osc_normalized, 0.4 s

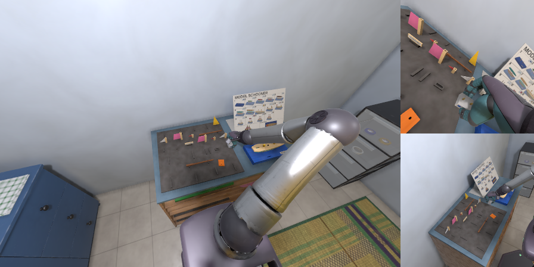R 521 -221 83, 3 0 -100, 100 -1 3, 25, tips 15 27 124, 24 66 125, 7 67 125, -10 41 57, -22 42 51. Base. Head -16 47. Camera 35 130 813, 64 -19 -74, -27 -96 0

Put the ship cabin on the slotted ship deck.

[-0.220, -0.501, 0.157, -0.001, -0.001, 0.015, 0.78, 0.000, 0.000, 0.000, 0.000, 0.000, 0.000, 0.000, 0.000, 0.000, 0.000, 0.000, 0.000, 0.000, 0.000, 0.000, 0.000, 0.000, 0.000, 0.000, 0.000]
